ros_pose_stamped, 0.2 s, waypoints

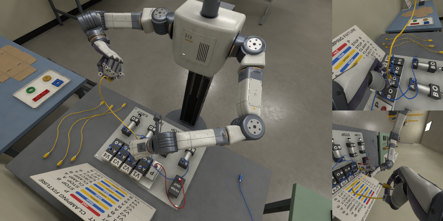R 511 -196 415, 75 21 -63, -27 96 1, 3, tips 17 34 106, 18 58 107, 6 45 62, -10 43 55, -22 42 50. L 593 -26 164, -27 -23 -94, -65 76 0, 1, tips 15 -35 124, 16 -57 125, 7 -45 63, -10 -42 56, -22 -42 51. Base. Camera 814 210 897, -51 -26 -82, -50 87 3
right_pose: {position: {x: 0.5114, y: -0.1957, z: 0.4154}, orientation: {x: -0.120, y: 0.894, z: 0.061, w: 0.427}}
right_gripper: {position: 0.0025}
right_thumb: {thumb_x: 0.0166, thumb_y: 0.0338, thumb_z: 0.1062}
right_index: {index_x: 0.0184, index_y: 0.0578, index_z: 0.1073}
right_middle: {middle_x: 0.0065, middle_y: 0.0448, middle_z: 0.0620}
right_ring: {ring_x: -0.0101, ring_y: 0.0430, ring_z: 0.0555}
right_little: {little_x: -0.0220, little_y: 0.0417, little_z: 0.0505}
left_pose: {position: {x: 0.5932, y: -0.0258, z: 0.1639}, orientation: {x: 0.339, y: -0.924, z: 0.061, w: 0.168}}
left_gripper: {position: 0.0011}
left_thumb: {thumb_x: 0.0146, thumb_y: -0.0349, thumb_z: 0.1238}
left_index: {index_x: 0.0159, index_y: -0.0571, index_z: 0.1254}
left_middle: {middle_x: 0.0065, middle_y: -0.0448, middle_z: 0.0633}
left_ring: {ring_x: -0.0104, ring_y: -0.0424, ring_z: 0.0560}
left_little: {little_x: -0.0219, little_y: -0.0416, little_z: 0.0509}
base: {forward: 0.0000, left: 0.0000, turn_left: 0.000}

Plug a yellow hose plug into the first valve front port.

right_pose: {position: {x: 0.5213, y: -0.2131, z: 0.3254}, orientation: {x: -0.072, y: 0.902, z: 0.040, w: 0.423}}
right_gripper: {position: 0.0000}
right_thumb: {thumb_x: 0.0167, thumb_y: 0.0404, thumb_z: 0.1032}
right_index: {index_x: 0.0205, index_y: 0.0485, index_z: 0.1010}
right_middle: {middle_x: 0.0065, middle_y: 0.0453, middle_z: 0.0626}
right_ring: {ring_x: -0.0102, ring_y: 0.0431, ring_z: 0.0551}
right_little: {little_x: -0.0218, little_y: 0.0426, little_z: 0.0499}
left_pose: {position: {x: 0.6030, y: -0.0028, z: 0.1239}, orientation: {x: 0.339, y: -0.924, z: 0.061, w: 0.168}}
left_gripper: {position: 0.0001}
left_thumb: {thumb_x: 0.0188, thumb_y: -0.0642, thumb_z: 0.1103}
left_index: {index_x: 0.0219, index_y: -0.0285, index_z: 0.1108}
left_middle: {middle_x: 0.0065, middle_y: -0.0452, middle_z: 0.0630}
left_ring: {ring_x: -0.0106, ring_y: -0.0425, ring_z: 0.0560}
left_little: {little_x: -0.0210, little_y: -0.0404, little_z: 0.0522}
base: {forward: 0.0000, left: 0.0001, turn_left: 0.000}
